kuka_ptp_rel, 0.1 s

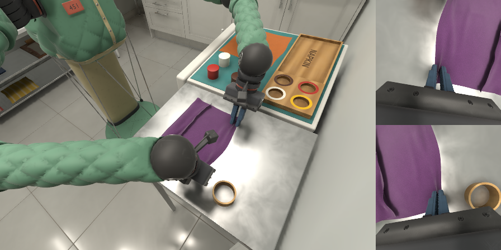R joints 77 40 -82 83 -84 76 -54, 894 -178 16, -3 35 -94, 100 8 0, 4. L joints 74 31 -79 86 -94 75 -32, 877 31 16, 3 -34 -94, -100 -8 -1, 10. Torso joints 633. Camera 1054 -334 532, -46 39 -80, 74 66 -10

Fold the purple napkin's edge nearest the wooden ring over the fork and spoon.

R: PTP_REL {A1 -0.01, A2 0.17, A3 0.02, A4 0.31, A5 -0.04, A6 -0.06, A7 0.14}
R: GRIP(1.8)
L: PTP_REL {A1 -0.01, A2 0.07, A3 0.03, A4 0.18, A5 0.14, A6 0.14, A7 0.18}
L: GRIP(5.2)
